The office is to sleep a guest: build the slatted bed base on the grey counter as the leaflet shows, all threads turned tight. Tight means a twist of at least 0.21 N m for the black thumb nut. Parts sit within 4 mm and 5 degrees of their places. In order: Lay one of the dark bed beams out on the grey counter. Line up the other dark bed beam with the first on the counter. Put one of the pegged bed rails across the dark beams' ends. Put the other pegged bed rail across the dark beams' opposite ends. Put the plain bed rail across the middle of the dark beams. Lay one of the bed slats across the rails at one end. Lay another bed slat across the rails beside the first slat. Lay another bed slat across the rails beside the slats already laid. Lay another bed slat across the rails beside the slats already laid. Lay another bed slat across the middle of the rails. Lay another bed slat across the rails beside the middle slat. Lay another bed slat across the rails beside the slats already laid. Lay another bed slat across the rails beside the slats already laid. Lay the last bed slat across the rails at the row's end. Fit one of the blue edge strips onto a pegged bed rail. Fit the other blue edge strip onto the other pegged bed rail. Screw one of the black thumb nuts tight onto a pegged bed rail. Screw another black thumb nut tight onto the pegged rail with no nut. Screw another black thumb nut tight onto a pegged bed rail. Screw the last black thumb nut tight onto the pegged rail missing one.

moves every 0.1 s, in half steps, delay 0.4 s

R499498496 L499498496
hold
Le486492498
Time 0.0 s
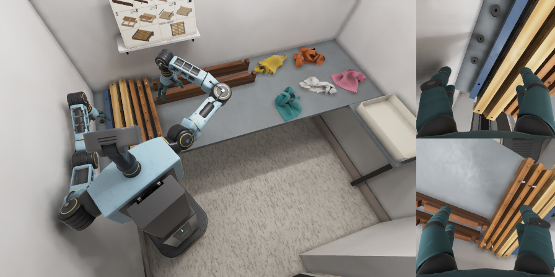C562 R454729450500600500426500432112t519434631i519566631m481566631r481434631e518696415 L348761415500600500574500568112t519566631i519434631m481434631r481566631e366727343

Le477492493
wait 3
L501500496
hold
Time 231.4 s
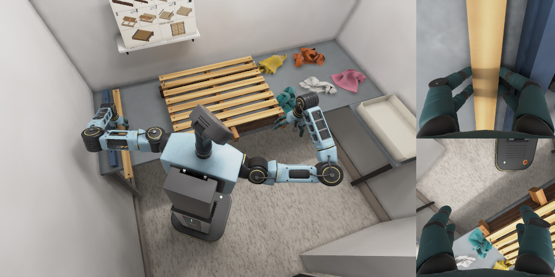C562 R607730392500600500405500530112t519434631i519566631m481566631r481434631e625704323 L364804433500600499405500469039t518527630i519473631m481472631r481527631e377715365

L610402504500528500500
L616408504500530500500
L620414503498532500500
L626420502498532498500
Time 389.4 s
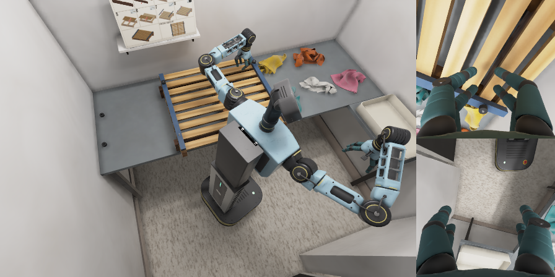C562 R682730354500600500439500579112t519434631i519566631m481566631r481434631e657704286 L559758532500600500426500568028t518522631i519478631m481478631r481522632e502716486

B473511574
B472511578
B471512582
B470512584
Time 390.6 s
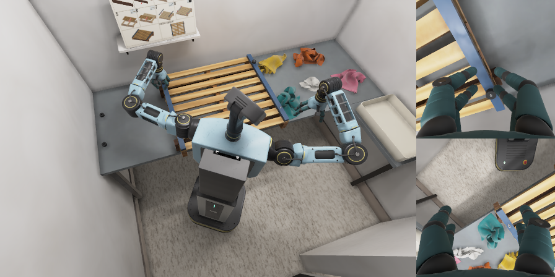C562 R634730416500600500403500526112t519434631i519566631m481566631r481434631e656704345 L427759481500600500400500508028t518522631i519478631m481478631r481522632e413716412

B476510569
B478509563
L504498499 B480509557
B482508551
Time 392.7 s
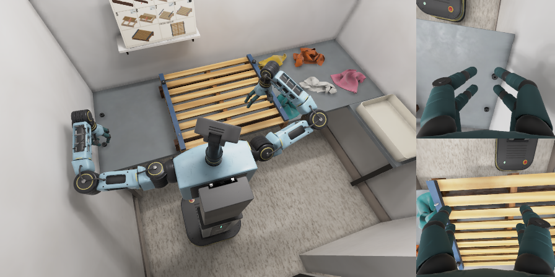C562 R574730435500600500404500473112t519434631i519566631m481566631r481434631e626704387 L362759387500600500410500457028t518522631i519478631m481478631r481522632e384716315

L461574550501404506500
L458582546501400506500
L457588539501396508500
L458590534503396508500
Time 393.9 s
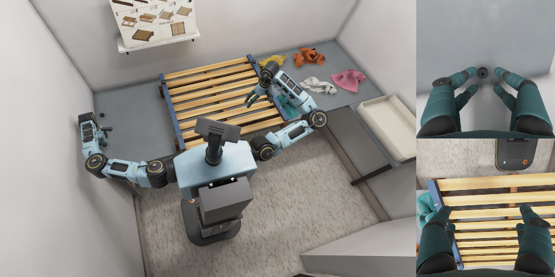C562 R574730435500600500404500473112t519434631i519566631m481566631r481434631e626704387 L346791404496600498518499402028t518522631i519478631m481478631r481522632e385726337

Le502500502
hold
hold
hold
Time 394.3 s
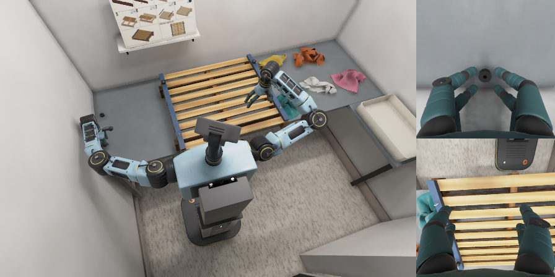C562 R574730435500600500404500473112t519434631i519566631m481566631r481434631e626704387 L345797405495600498531499405028t518522631i519478631m481478631r481522632e386728342

L493510495
L487524494
L485538496
L492544497
L495534497
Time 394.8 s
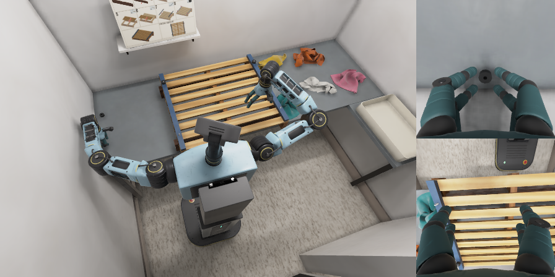C562 R574730435500600500404500473112t519434631i519566631m481566631r481434631e626704387 L345797405495600498531500405028t518522631i519478631m481478631r481522632e386727342

hold
hold
Lt500495500i500505500m500506500r500494500
hold
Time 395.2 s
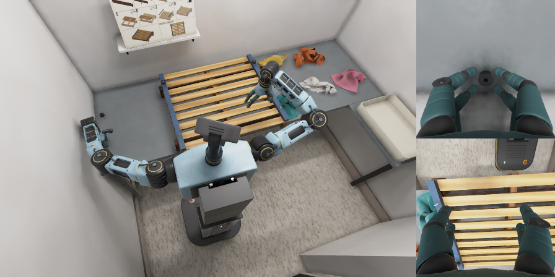C562 R574730435500600500404500473112t519434631i519566631m481566631r481434631e626704387 L342803405495600498531499405028t518522631i519478631m481478631r481522632e387730344

Lt500495500i500505500m500506500r500494500
Lt500495500i500505500m500506500r500494500
Lt500495500i500505500m500506500r500494500
Lt500495500i500505500m500506500r500494500
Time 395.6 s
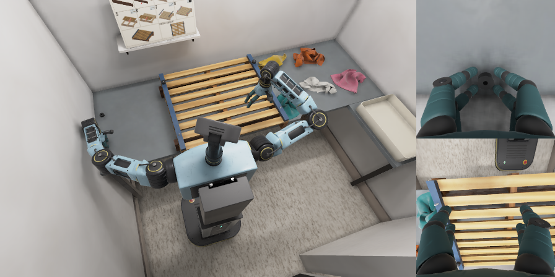C562 R574730435500600500404500473112t519434631i519566631m481566631r481434631e626704387 L342805405495600498531500405024t518520631i519480631m481480632r481520632e388731345

Lt500495500i500505500
Lt500495498i500508497m500509496r500491496
Lt500487493i500521489m500522488r500478488
Lt500493496i500513494m500513493r500486493
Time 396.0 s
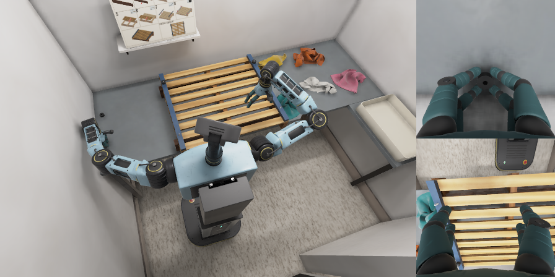C562 R574730435500600500404500473112t519434631i519566631m481566631r481434631e626704387 L342805405495600498531500405012t518514631i519485631m481487632r481513632e388731345

Lt500497499i500505498m500506498r500494498
Lt500496499i500507498m500508497r500492497
Lt500494498i500509497m500510496r500490496
hold
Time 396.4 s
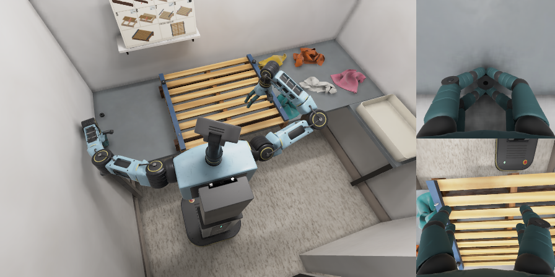C562 R574730435500600500404500473112t519434631i519566631m481566631r481434631e626704387 L342805405495600498531500405000t518507629i519493629m481495629r481505629e388731345

Lt500495498i500507496m500508496r500492496
Lt500496499i500506497m500506497r500493497
Lt500497499i500505498m500505498r500494498
L514490498500496500500t499498499i500504498m500504498r500496498
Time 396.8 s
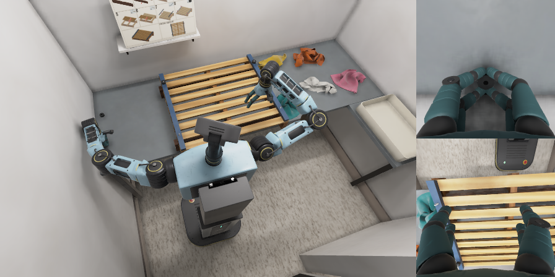C562 R574730435500600500404500473112t519434631i519566631m481566631r481434631e626704387 L342805405495600498531500405000t519508629i519493630m481495629r481506630e388731345

L536476497502488500500i500503499m500503499
L566458497502480500500t500498500r500497499
L596442494502470500500t500498500i500502499m500503499
L616430491502464500500i500504498m500504498r500496498
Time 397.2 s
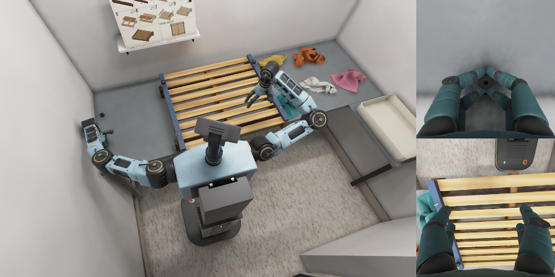C562 R574730435500600500404500473112t519434631i519566631m481566631r481434631e626704387 L342805405495600498531500405000t519508630i519492630m481494630r481506630e388731345

L626422490502460500500i500504499
L630420491502460498500i500503499m500503499r500497499
L632422491502458498500t500499499i500502499m500501499r500498499
L632424491502458498500t500499500i500501500r500499500
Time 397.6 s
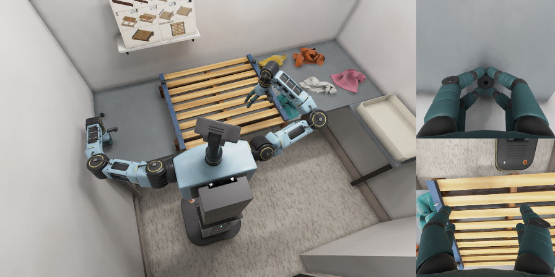C562 R574730435500600500404500473112t519434631i519566631m481566631r481434631e626704387 L353798404494600498542501409000t519508630i519492630m481494630r481507630e385728338

L634428491502458498500t499500500m500500501
L636430492502458498500m500501500
L638434492501458496500
L639438494501458496500i500501500m500501500r500499500
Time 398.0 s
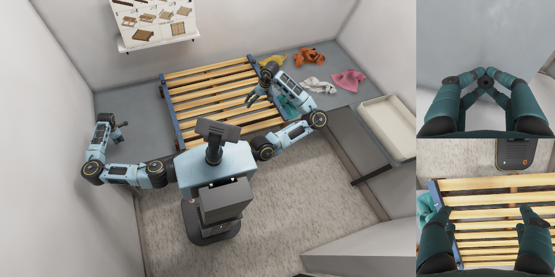C562 R574730435500600500404500473112t519434631i519566631m481566631r481434631e626704387 L374786404495600499561502421000t519508630i519492630m481493630r481507630e384723329

L641442494501456496500m500500499r500500499e501494534
L641442496501456496500i500499500m500499500e505496552
L643444496501456496500r500501500e509494565
L643444496502458498500
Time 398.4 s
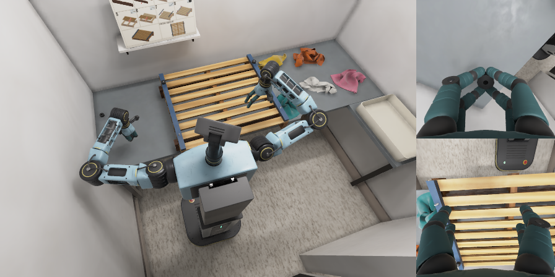C562 R574730435500600500404500473112t519434631i519566631m481566631r481434631e626704387 L393776403495600499576503435001t519509631i519491630m481493630r481507631e384722327

L643444498502458498500t500499500i500501500m500501500r500499500
L641444498502458498500i500503499m500502499r500498499
L641444500499456496500
L641444500501456496500i500502500r500499500e542474607
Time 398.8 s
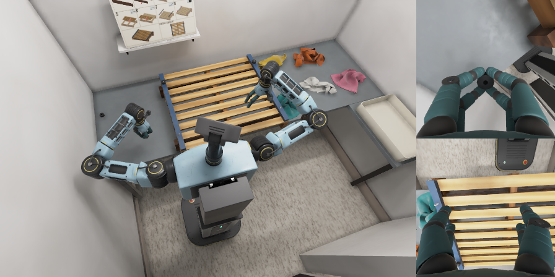C562 R574730435500600500404500473112t519434631i519566631m481566631r481434631e626704387 L418766402497600499590502457002t519509631i519491631m481492630r481508630e384721334

Re498502502 L641446500501458496500i500501500m500501500e549448604
L629452498501462496500m500500501e551438590
L607460497499468496500i500500499r500500501e551442573
L576476497500476498500t499500500e537454549
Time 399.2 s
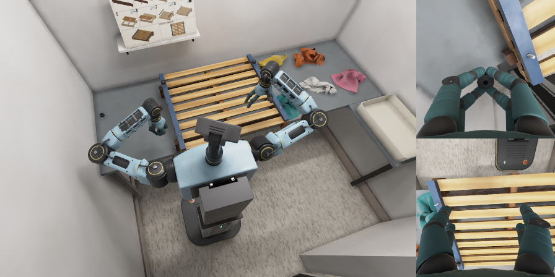C562 R574730435500600500404500473112t519434631i519566631m481566631r481434631e626704387 L441757402498600500598502480001t519508631i519491630m481493630r481507630e388721349

L542496498m500499500e522470525
L518508499e507480507
L504512497i500500501e498496498
Lr500501500e498502498
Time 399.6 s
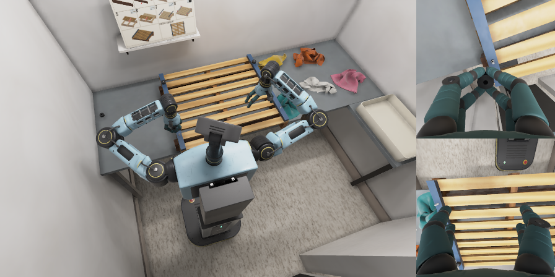C562 R574730435500600500404500473112t519434631i519566631m481566631r481434631e626704387 L461750403499600500600501500001t519508631i519491631m481493631r481508631e395712364

hold
hold
hold
Lr500501500
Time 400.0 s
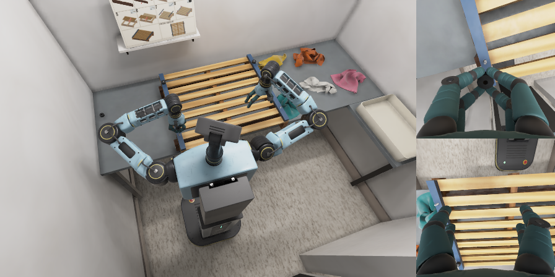C562 R574730435500600500404500473112t519434631i519566631m481566631r481434631e626704387 L464751403499600500600501504002t518509631i519491631m481492631r481507631e398708367

hold
L498500498
L495500497
hold
L497500496
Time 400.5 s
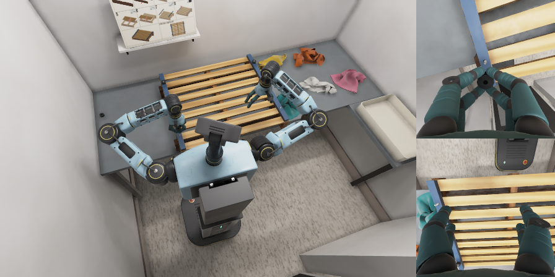C562 R574730435500600500404500473112t519434631i519566631m481566631r481434631e626704387 L464751403500600500600500504002t518509631i519491631m481492631r481508631e398709367

hold
hold
L498516502
L499534504
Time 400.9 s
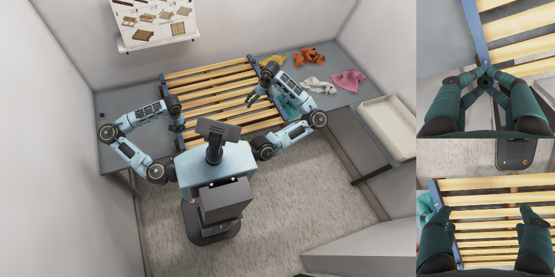C562 R574730435500600500404500473112t519434631i519566631m481566631r481434631e626704387 L464751403500600500600500504002t518509631i519491631m481492631r481508631e398709367

L497552508
L497560508
L497556507
L498548502
L500534498
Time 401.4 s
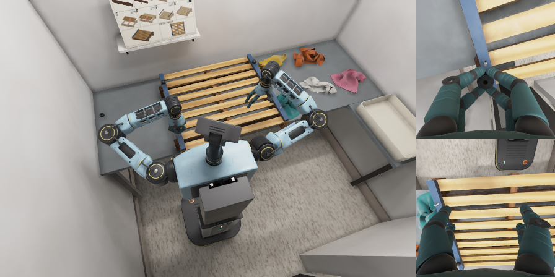C562 R574730435500600500404500473112t519434631i519566631m481566631r481434631e626704387 L464754403500600500600500504002t518509631i519491631m481492631r481508631e398710367

L499524496
L500516498
L500514498
L500514498
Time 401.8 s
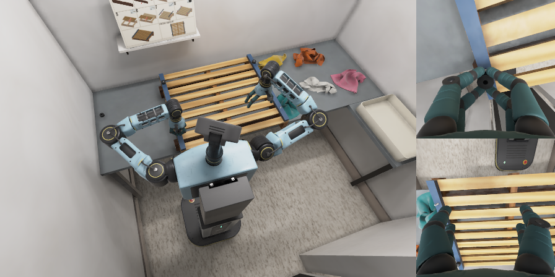C562 R574730435500600500404500473112t519434631i519566631m481566631r481434631e626704387 L464763405500600500600500504002t518509631i519491631m481492631r481508631e398714367

L500516498
L497516496
L497516496
hold
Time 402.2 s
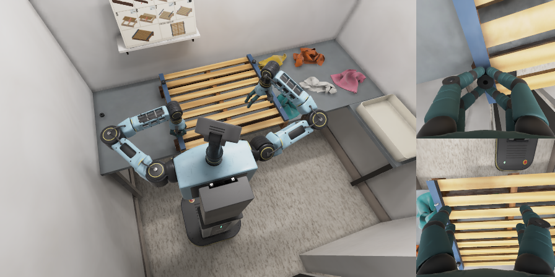C562 R574730435500600500404500473112t519434631i519566631m481566631r481434631e626704387 L464767405500600500600500504002t518509631i519491631m481492631r481508631e398716367

hold
hold
hold
Lt500503500i500497500m500496500r500503500
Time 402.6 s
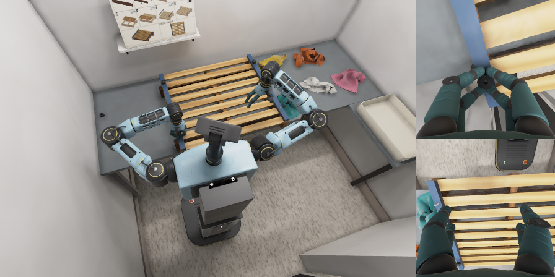C562 R574730435500600500404500473112t519434631i519566631m481566631r481434631e626704387 L464769405500600500600500504002t518509631i519491631m481492631r481508631e397717367

Lt500508500i500492500m500491500r500509500
Lt500511500i500488500m500488500r500512500
Lt500510500i500489500r500511500
hold
Li500497500
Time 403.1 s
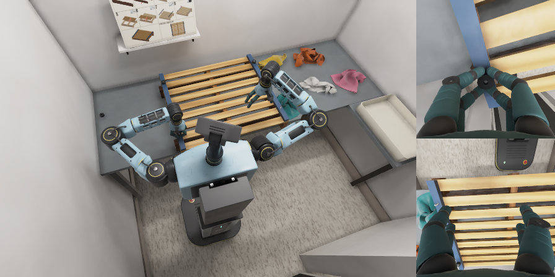C562 R574730435500600500404500473112t519434631i519566631m481566631r481434631e626704387 L464769405500600500600500504003t519510631i519490631m481490630r481509631e397717367

hold
hold
L500498498
Lt500496500i500505500m500504500r500496500
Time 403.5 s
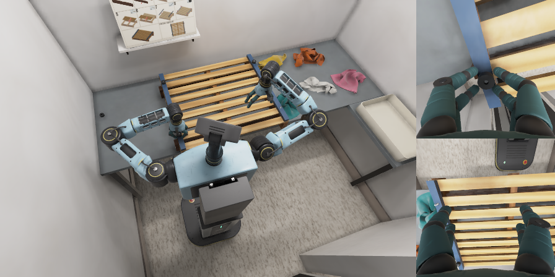C562 R574730435500600500404500473112t519434631i519566631m481566631r481434631e626704387 L464770405500600500600500504026t519521631i519479631m481480631r481521631e397717367

hold
Lt500496500
Lt500496500i500505500m500504500r500496500
Lt500496500i500505500r500496500
Lt500496500i500505500m500504500r500496500
Lt500496500i500505500m500504500r500496500
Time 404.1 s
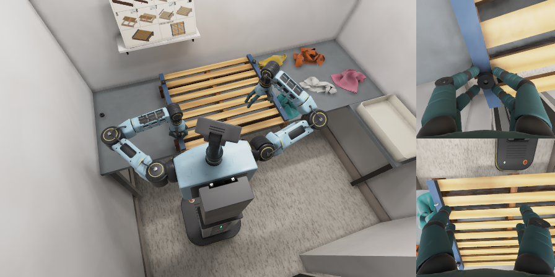C562 R574730435500600500404500473112t519434631i519566631m481566631r481434631e626704387 L464769405500600500600500504020t518518631i519482631m481483631r481518631e397717367

Lt500496500r500496500
Lm500503500r500496500
Lt500495498i500508497m500506498r500494498
Lt500489495i500518492m500516493r500484493
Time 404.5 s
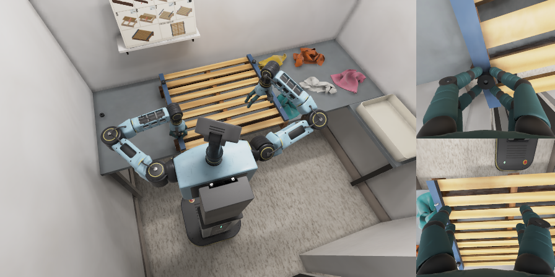C562 R574730435500600500404500473112t519434631i519566631m481566631r481434631e626704387 L464769405500600500600500504010t518514631i519487631m481486631r481514631e397717367

Li500516493m500514494r500487494
Li500514493r500488494
Lt500492497i500514493m500510495
Lt500493497i500513493r500490495
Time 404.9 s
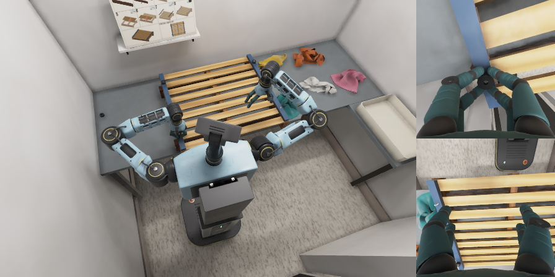C562 R574730435500600500404500473112t519434631i519566631m481566631r481434631e626704387 L464769405500600500600500504003t519510630i519491631m481491630r481509630e397717367

Lt500494498i500511495m500508497r500492497
Lt499495498i500509495m500506497r500493497
Lt499496499i500508497m500505498r500494498
Lt499497499i500507497m500504498r500495498
L500498498500524500500t500498499i500505498m500503499r500496499e500494502
L500498498500566498500i500505498m500502499r500497499
L500498498500606498500t499498500i500504499m500501500r500498500
L499498496500632498500t499499500r500498499
L499498496500640500500i500504498e500500502
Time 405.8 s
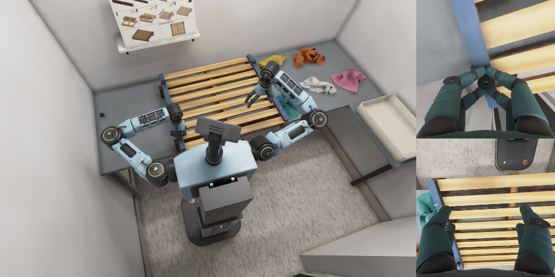C562 R574730435500600500404500473112t519434631i519566631m481566631r481434631e626704387 L464770405500600500600500504000t519507630i519493630m481494629r481507629e397717367

L499498496500644500500
L499498496500644500500i500503499m500501500
L499498496500646500500i500502499m500501500r500499500e498500500
L499498496500644500500t499500500m500499500r500500501
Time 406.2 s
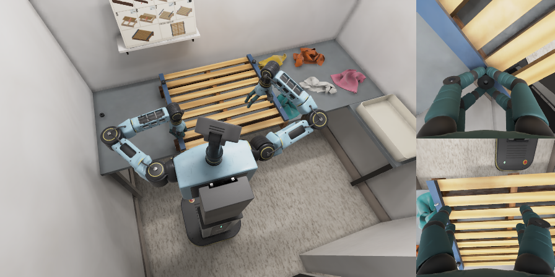C562 R574730435500600500404500473112t519434631i519566631m481566631r481434631e626704387 L464769405500600500595500468000t519507630i519492631m481494629r481508630e397717367

L499498496500644500500i500502499
L499498496500644500500t500501500i500502499m500499500r500501500e498498500
L497500496500644498500i500501499
L497500496500644498500
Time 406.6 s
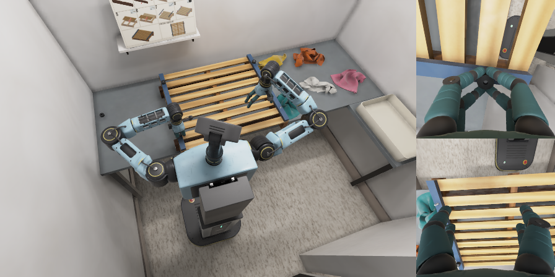C562 R574730435500600500404500473112t519434631i519566631m481566631r481434631e626704387 L464769405500600500534500406000t519507630i519491631m481493630r481508630e397717367

L500498498500644500500i500502499
L500498498500646500500t499499500i500505498m500502499r500498499e500498502
L499498496500646500500t499498499i500507497m500504498r500496498
L499498496500644500500t500497499i500507497m500505498r500495498
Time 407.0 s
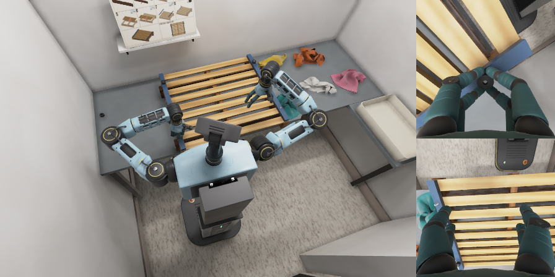C562 R574730435500600500404500473112t519434631i519566631m481566631r481434631e626704387 L464769405500600500456500410001t519508630i519490631m481492630r481508630e397717367

L499498496500644500500m500504499
L499498496500644500500i500506498
L499498496500644500500r500496499e498496500
L497498496500644500500
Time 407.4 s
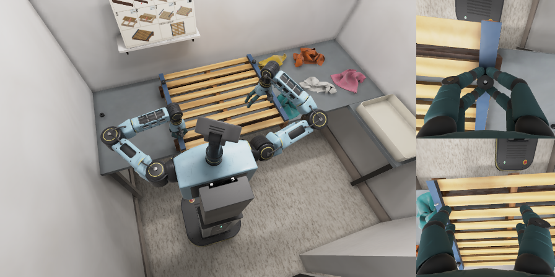C562 R574730435500600500404500473112t519434631i519566631m481566631r481434631e626704387 L464769405500600500408500461001t519508630i519491631m481493630r481508630e397717367

L497498496500644500500t499499500i500504499m500501499r500498499
L497498496500646500500t499500500i500503499
L497498496500646500500i500502499m500499500r500499500
L497498496502644500500e500496500
